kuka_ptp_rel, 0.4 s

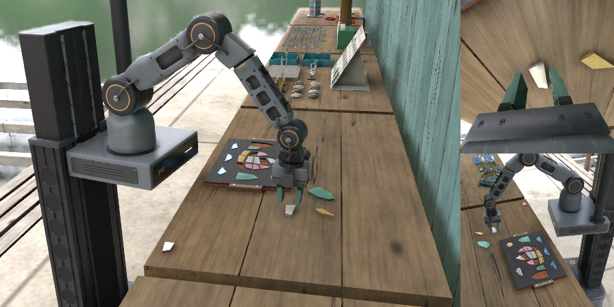R joints -3 49 96 0 36 -91, 542 25 857, -1 0 -100, 100 7 -1, 39. Torso joints 554. Base. Camera 884 -1188 1506, -36 85 -38, 92 39 -2

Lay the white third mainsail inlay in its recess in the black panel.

PTP_REL {A1 0.02, A2 1.86, A3 -0.59, A4 0.04, A5 -1.26, A6 -0.10}
GRIP(32.7)
